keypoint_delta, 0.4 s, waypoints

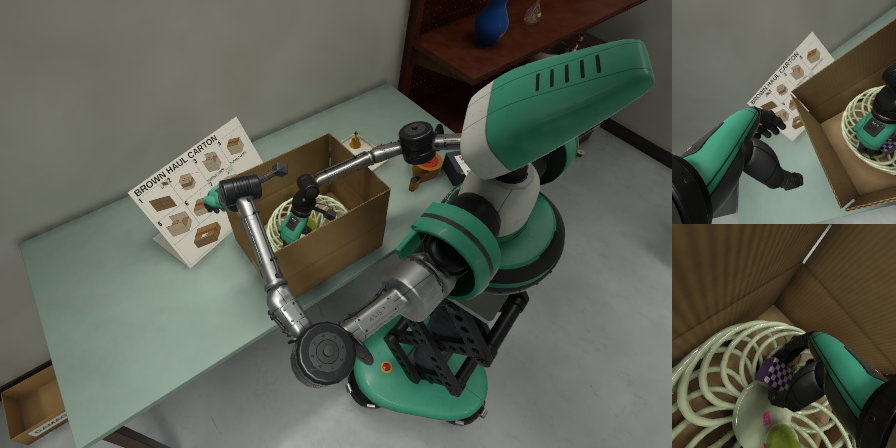R -101 1036 687, 16 98 12, -67 20 -72, 53, tips 15 13 124, 24 80 125, 6 82 125, -10 41 64, -22 40 58. L -232 745 582, -1 100 0, 65 1 -76, 75, tips 15 -1 125, 21 -92 125, 4 -91 126, -13 -93 121, -27 -94 107. Base. Camera 1104, 0 80 60, 100 -1 0

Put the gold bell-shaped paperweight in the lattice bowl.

R505348503498501496504499503t500501500i500500500m500499500r500500503l500500501 L500500500t500500500i500500500m500500500r500500500l500500500 B500500500
